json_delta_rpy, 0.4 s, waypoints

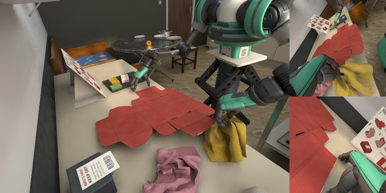R 548 -119 813, 3 1 -100, 96 28 3, 96, tips 16 -12 122, 21 106 124, 4 107 125, -13 107 122, -28 104 102. L 370 436 927, 0 -1 -100, -57 82 -1, 0, tips 22 -53 123, 21 -69 126, 4 -47 125, -12 -52 122, -28 -55 109. Base. Camera 717 743 1298, -18 -82 -54, -96 26 -8

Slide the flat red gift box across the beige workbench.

{"right": {"position": {"x": -0.3, "y": 0.1, "z": -0.2}, "thumb": {"thumb_x": -0.6, "thumb_y": -0.1, "thumb_z": -0.1}, "index": {"index_x": 0.0, "index_y": -0.4, "index_z": 0.1}, "middle": {"middle_x": 0.1, "middle_y": 0.1, "middle_z": -0.1}, "ring": {"ring_x": 0.0, "ring_y": -0.1, "ring_z": 0.0}}, "left": {"position": {"x": 0.0, "y": -0.1, "z": 0.2}, "thumb": {"thumb_x": -3.9, "thumb_y": -15.9, "thumb_z": -7.9}, "index": {"index_x": 0.4, "index_y": 12.7, "index_z": -3.7}, "middle": {"middle_x": 0.8, "middle_y": 5.2, "middle_z": -2.8}, "ring": {"ring_x": 0.0, "ring_y": 0.1, "ring_z": 0.0}, "little": {"little_x": 0.0, "little_y": -0.6, "little_z": 0.1}}}
